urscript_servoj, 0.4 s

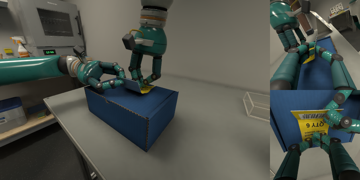R joints 111 -10 -76 48 97 -77 -23, 369 291 956, 0 17 -98, -22 96 17, 0, tips 0 -3 144, 12 3 146, -12 4 145. L joints -19 53 20 111 141 -68 -25, 303 309 972, 37 -93 -9, -84 -29 -46, 0, tips 0 7 145, 12 -6 146, -12 -5 147. Torso joints 478. Base. Head 51 24. Camera 165 72 1066, 57 71 -41, 78 -62 0
servoj([1.9330, -0.1826, -1.3241, 0.8355, 1.6903, -1.3398, -0.3965]) # right
rq_move(255) # right
set_thumb([0.000, -0.003, 0.144]) # right
set_index([0.012, 0.003, 0.146]) # right
set_middle([-0.012, 0.004, 0.145]) # right
servoj([-0.3291, 0.9249, 0.3430, 1.9440, 2.4687, -1.1830, -0.4298]) # left
rq_move(255) # left
set_thumb([0.000, 0.007, 0.145]) # left
set_index([0.012, -0.006, 0.146]) # left
set_middle([-0.012, -0.005, 0.147]) # left
set_torso([0.478])
set_base([0.000, 0.000, 0.0000])
set_head([0.8980, 0.4203])

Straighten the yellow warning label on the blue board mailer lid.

servoj([1.9306, -0.1845, -1.3263, 0.8340, 1.6888, -1.3380, -0.3976]) # right
set_thumb([0.000, 0.010, 0.137]) # right
set_index([0.012, -0.009, 0.140]) # right
set_middle([-0.012, -0.006, 0.141]) # right
servoj([-0.3287, 0.9251, 0.3440, 1.9445, 2.4693, -1.1828, -0.4296]) # left
set_thumb([0.000, 0.009, 0.145]) # left
set_index([0.012, -0.007, 0.146]) # left
set_middle([-0.012, -0.007, 0.147]) # left
